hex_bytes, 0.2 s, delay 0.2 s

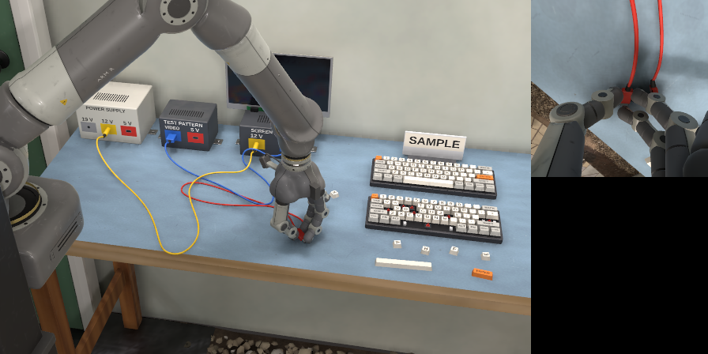R 62 976 1162, 2 100 1, 75 -2 66, 9, tips 0 -7 175, 30 121 160, 0 26 178, -30 9 176. Camera 1822, 0 58 81, 100 0 0

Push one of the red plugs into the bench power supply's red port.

7FD7FE7DB800800800FFF800800800800800800800800800800800800
